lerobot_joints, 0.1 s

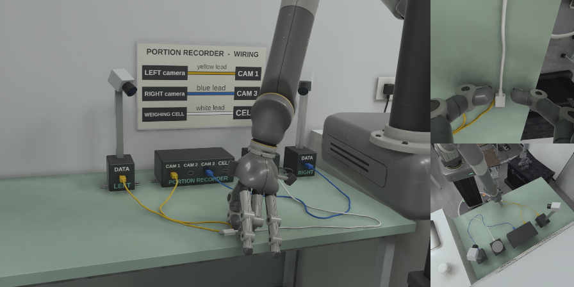R joints -16 45 17 135 -33 -3 -123, 330 259 808, -6 24 -97, -99 -11 3, 22, tips 0 -24 158, 30 125 157, 0 22 160, -30 125 157. Torso joints 828. Camera -496 476 1225, 95 -18 -25, -17 -98 4
{"j1.pos": -16.5, "j2.pos": 45.2, "j3.pos": 17.4, "j4.pos": 134.9, "j5.pos": -33.4, "j6.pos": -3.4, "j7.pos": -122.5, "grip.pos": 14, "thumb_x.pos": 0.0, "thumb_y.pos": -23.7, "thumb_z.pos": 158.4, "index_x.pos": 30.3, "index_y.pos": 124.6, "index_z.pos": 156.7, "middle_x.pos": 0.0, "middle_y.pos": 21.5, "middle_z.pos": 160.4, "ring_x.pos": -30.3, "ring_y.pos": 124.6, "ring_z.pos": 156.8, "t1.pos": 828.1}

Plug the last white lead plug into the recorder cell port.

{"j1.pos": -17.6, "j2.pos": 46.0, "j3.pos": 16.2, "j4.pos": 134.6, "j5.pos": -33.0, "j6.pos": -4.5, "j7.pos": -122.2, "grip.pos": 14, "thumb_x.pos": 0.0, "thumb_y.pos": -23.6, "thumb_z.pos": 158.4, "index_x.pos": 30.3, "index_y.pos": 124.3, "index_z.pos": 157.1, "middle_x.pos": 0.0, "middle_y.pos": 21.6, "middle_z.pos": 160.3, "ring_x.pos": -30.3, "ring_y.pos": 123.7, "ring_z.pos": 157.6, "t1.pos": 828.2}
